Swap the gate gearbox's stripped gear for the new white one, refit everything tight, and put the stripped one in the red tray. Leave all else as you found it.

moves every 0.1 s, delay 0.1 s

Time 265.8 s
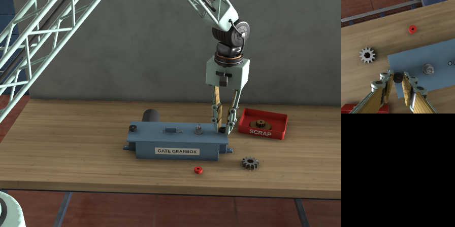C530 R547698567500600500421500561024e475535515

R501501500500542500500
R501501500500542500500
R501501500500542500500
R501501500500542500500
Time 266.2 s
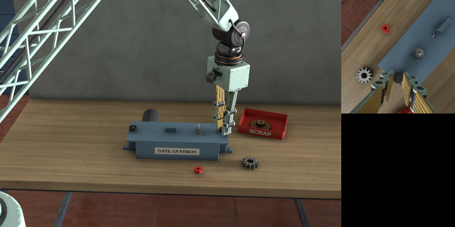C530 R546698567500600500463500593024e475535515

R501501500500542500500
R501501500500541500500
R501501500500541500500
R501501500500542500500
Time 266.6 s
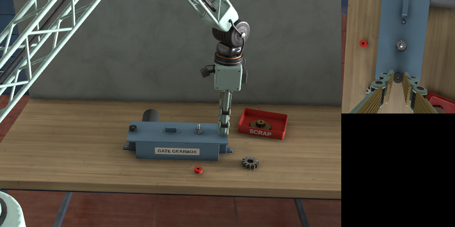C530 R546698567500600500523500597024e475535515

R501501500500542500500
R501501500500542500500
R501501500500541500500
R501501500500542500500
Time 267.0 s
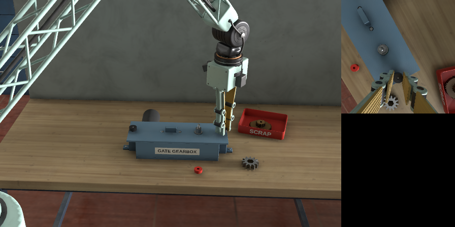C530 R546698567500600500574500567024e475535515

R501501500500542500500
R501501499500542500500
R501501499500542500500
R500501499500542500500
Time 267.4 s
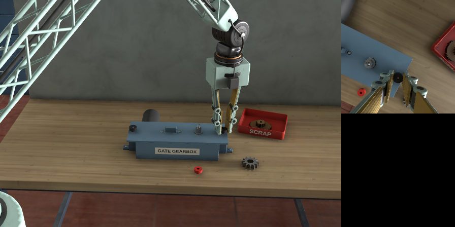C530 R547698567500600500600500504024e475535515

R500501500500541500500
R500501499500541500500
R500501499500538500500
R500501499500532500500
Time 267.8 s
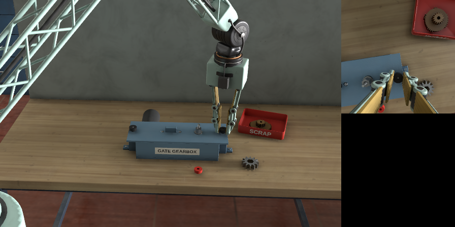C530 R547698567500600500588500453024e475535515

R500501499500522500510
R500501499500510500509
hold
hold
